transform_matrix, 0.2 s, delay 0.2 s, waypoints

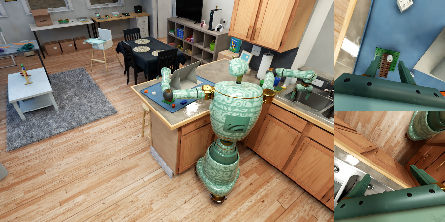R 207 -567 181, 0 0 -100, 0 100 0, 110. L 294 606 96, 0 1 -100, 88 -48 -1, 50. Base. Camera -1340 400 1098, 79 10 -60, 12 -99 0
right matrix: -1.000 0.000 -0.001 0.207 0.000 1.000 0.000 -0.567 0.001 0.000 -1.000 0.181; gripper: 0.110
left matrix: 0.482 0.876 -0.004 0.294 0.876 -0.482 0.006 0.606 0.004 -0.007 -1.000 0.096; gripper: 0.050
base: 0.000 0.000 0.000

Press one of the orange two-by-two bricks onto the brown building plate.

right matrix: -1.000 0.000 -0.001 0.208 0.000 1.000 0.000 -0.568 0.001 0.000 -1.000 0.180
left matrix: 0.372 0.928 -0.005 0.278 0.928 -0.372 0.006 0.592 0.003 -0.007 -1.000 0.116
base: 0.000 0.000 0.001
